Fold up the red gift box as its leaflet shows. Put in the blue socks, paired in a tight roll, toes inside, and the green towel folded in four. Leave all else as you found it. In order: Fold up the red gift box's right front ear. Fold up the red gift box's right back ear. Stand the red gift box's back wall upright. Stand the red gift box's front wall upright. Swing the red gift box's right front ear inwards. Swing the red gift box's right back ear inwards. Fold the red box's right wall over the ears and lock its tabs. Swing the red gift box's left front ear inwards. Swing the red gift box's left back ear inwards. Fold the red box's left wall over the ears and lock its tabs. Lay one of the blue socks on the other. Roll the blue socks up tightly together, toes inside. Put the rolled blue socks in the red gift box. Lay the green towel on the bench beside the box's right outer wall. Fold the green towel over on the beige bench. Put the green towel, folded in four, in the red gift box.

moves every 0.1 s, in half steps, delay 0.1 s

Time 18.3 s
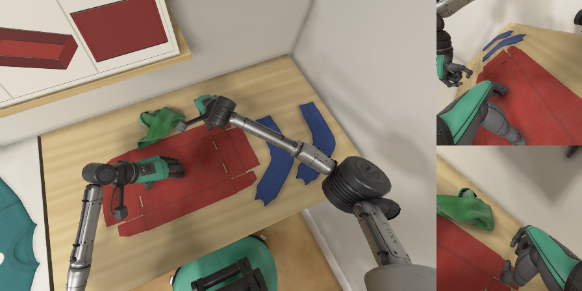C567 R484654338499600500459499591020t516522606i517570607m506544574r490540565l479539559e569608273 L453665287501600502408502462096t515512623i521394624m504394625r487393622l472396602e423630198

R486504495488504495500
R491502498
R496502499498500499500
hold
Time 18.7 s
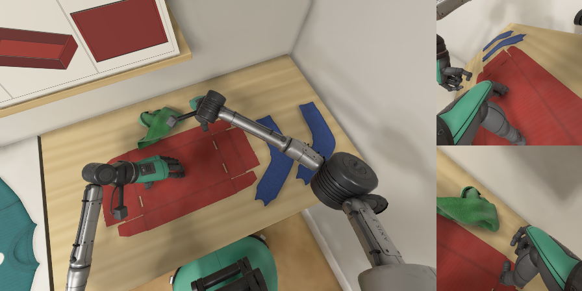C567 R481655337503600492461508592021t516522606i517572608m506544574r490540566l479539559e563606274 L453665287501600501408502462096t515512623i521394624m504393625r487393622l472396602e423630198

hold
R496506502498500499500
R493510502496500499500
R489516501494500498500
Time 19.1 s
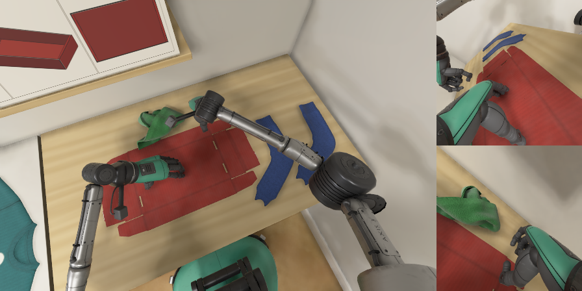C567 R481656337504600492461509592021t516522606i517572608m506544574r490540566l479539559e562606274 L453665287501600501408502462096t515512623i521394624m504394625r487393622l472396602e423630198

R489518501494500498500
R489520501494500498500
R492520501494500498500
R492522501493500496500
